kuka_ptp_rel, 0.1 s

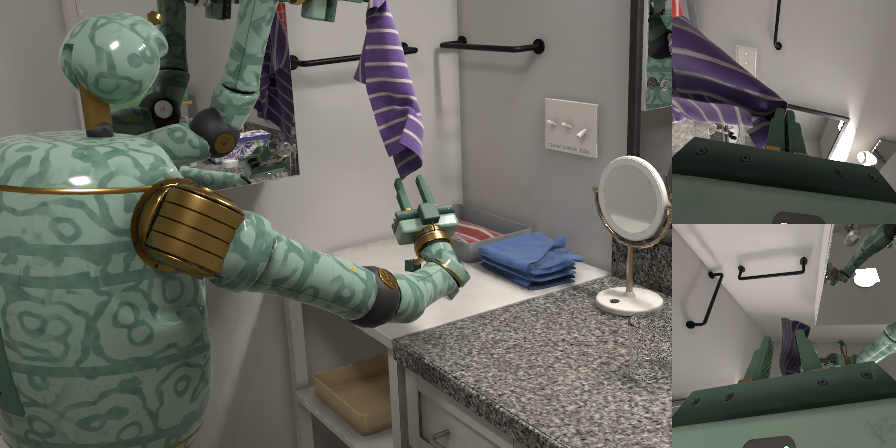R joints 62 8 -51 40 -11 73 28, 666 -25 1119, 33 69 64, -90 43 0, 33. L joints 99 -11 -18 77 40 -108 -42, 633 24 1474, 96 -22 -20, 18 -12 98, 2. Torso joints 336. Base. Camera -456 -1134 1508, 62 74 -28, 75 -66 -7

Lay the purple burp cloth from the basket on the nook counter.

R: PTP_REL {A1 0.67, A2 -0.75, A3 -0.02, A4 -0.91, A5 -0.01, A6 -0.13, A7 0.12}
L: GRIP(0.0)
